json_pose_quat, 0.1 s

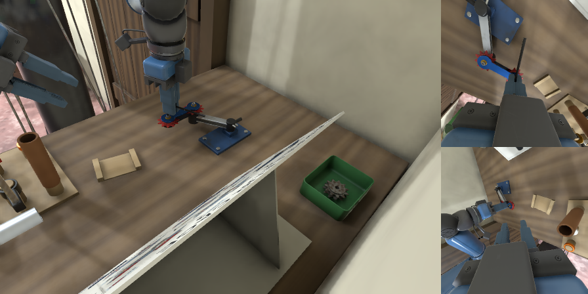R 379 -96 1036, 4 72 -69, 5 -69 -72, 26. L 378 100 917, -1 0 -100, 38 -92 -1, 3. Base. Camera 808 -184 1276, -51 53 -68, 68 73 6
{"right": {"position": [0.379, -0.096, 1.036], "rotation": [0.391, -0.920, -0.013, -0.029], "gripper": 0.026}, "left": {"position": [0.378, 0.100, 0.917], "rotation": [0.002, -0.981, -0.195, 0.003], "gripper": 0.003}, "base": [0.000, 0.000, 0.000]}

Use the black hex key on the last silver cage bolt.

{"right": {"position": [0.380, -0.096, 1.035], "rotation": [0.391, -0.920, -0.012, -0.029]}, "left": {"position": [0.378, 0.103, 0.916], "rotation": [0.001, -0.981, -0.196, 0.000], "gripper": 0.000}}
